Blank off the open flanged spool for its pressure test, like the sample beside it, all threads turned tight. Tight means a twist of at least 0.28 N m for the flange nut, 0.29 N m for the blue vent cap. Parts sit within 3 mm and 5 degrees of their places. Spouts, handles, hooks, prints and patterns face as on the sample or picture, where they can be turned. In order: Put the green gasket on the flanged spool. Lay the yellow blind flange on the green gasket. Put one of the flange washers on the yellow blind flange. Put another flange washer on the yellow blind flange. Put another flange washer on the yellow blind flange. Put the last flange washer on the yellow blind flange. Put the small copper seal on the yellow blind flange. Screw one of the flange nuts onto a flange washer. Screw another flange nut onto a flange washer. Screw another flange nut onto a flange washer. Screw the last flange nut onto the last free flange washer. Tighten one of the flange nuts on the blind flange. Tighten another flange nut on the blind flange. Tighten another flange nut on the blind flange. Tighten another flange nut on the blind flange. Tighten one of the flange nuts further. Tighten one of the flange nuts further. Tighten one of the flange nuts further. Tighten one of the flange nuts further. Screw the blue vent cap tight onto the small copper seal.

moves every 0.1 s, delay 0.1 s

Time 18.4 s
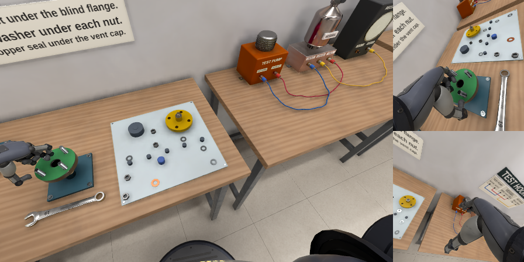C552 R554522353500600500483500599096t515488623i521606624m504606625r487607622l472604602e616518295 L386621314506600502453505412031t516484607i516421608m506456574r490460566l479461559e362550218

Lt499522514i505478513m499457547
Lt499521509i505485507m500443538l500500501
Li506494502m501457518
Lt499505500i504497500m501475502
Lt499503499m501489498
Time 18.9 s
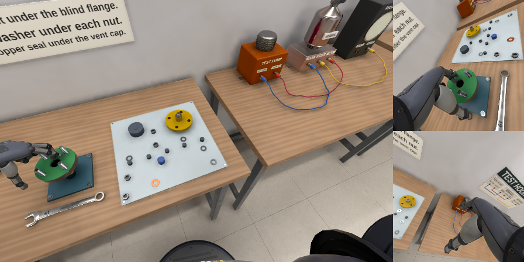C552 R554522353500600500483500599096t515488623i521606624m504606625r487607622l472604602e616518295 L386621313506600502453505412094t516509624i522396625m505404627r490460566l478461560e362550218

Lm501494499
hold
hold
hold
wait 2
L503488502t500494502i500503501m500502500
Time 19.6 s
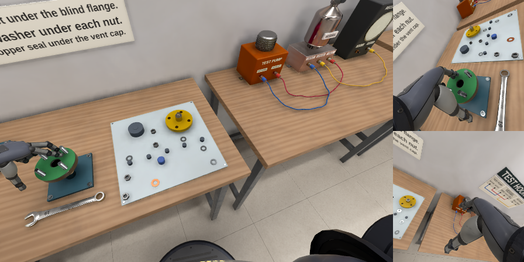C552 R554522353500600500483500599096t515488623i521606624m504606625r487607622l472604602e616518295 L386621314506600502453505412096t515512623i524394624m507394625r490460566l478461560e362550218

L508477505t500484502i500511501m500511500
L519474513t500484501i500511501m500511500
L530477521500500501500i500511500m500511500
L537484527t500491500i500510500m500512500
Re500500500 L540491530500499501500t500486500i500511500m500512500e498505538
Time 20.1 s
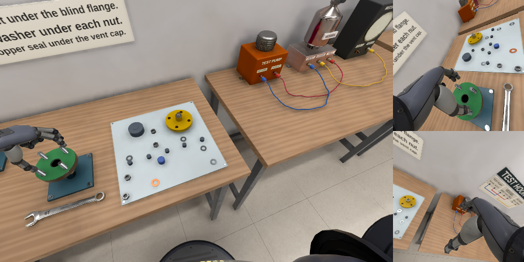C552 R554522353500600500483500599096t515488623i521606624m504606625r487607622l472604602e616518295 L396610321505600502453504412073t515495624i524408626m507407625r490460566l478461560e361550222

L542497530t500486500i500510500m500512500e500503543
L542500530t500489500i500510500m500512500
L542503528499500501500t500497500i500511500m500512500
L542504529t500498500i500505500m500506500
L542506530t500498500i500505500m500504500
